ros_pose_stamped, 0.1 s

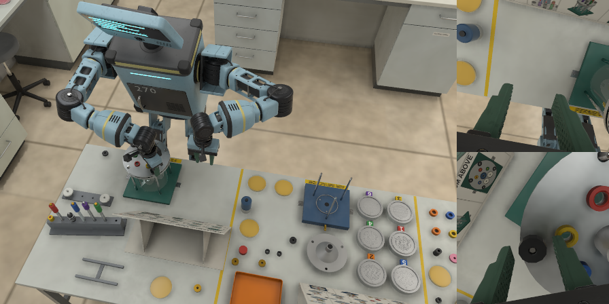R 410 66 216, -1 0 -100, -64 -77 1, 44. L 389 283 314, 0 0 -100, 0 -100 0, 45. Base. Camera 1203 547 1539, -58 -12 -81, -21 98 0
right_pose: {position: {x: 0.4103, y: 0.0663, z: 0.2158}, orientation: {x: 0.940, y: -0.341, z: -0.003, w: 0.003}}
right_gripper: {position: 0.0439}
left_pose: {position: {x: 0.3889, y: 0.2830, z: 0.3136}, orientation: {x: 1.000, y: 0.002, z: 0.002, w: 0.001}}
left_gripper: {position: 0.0448}
base: {forward: 0.0000, left: 0.0000, turn_left: 0.000}

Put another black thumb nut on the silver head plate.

right_pose: {position: {x: 0.4097, y: 0.0645, z: 0.2222}, orientation: {x: 0.942, y: -0.335, z: -0.004, w: 0.000}}
left_pose: {position: {x: 0.3887, y: 0.2829, z: 0.3139}, orientation: {x: 1.000, y: 0.002, z: 0.002, w: 0.001}}
base: {forward: 0.0000, left: 0.0001, turn_left: 0.000}
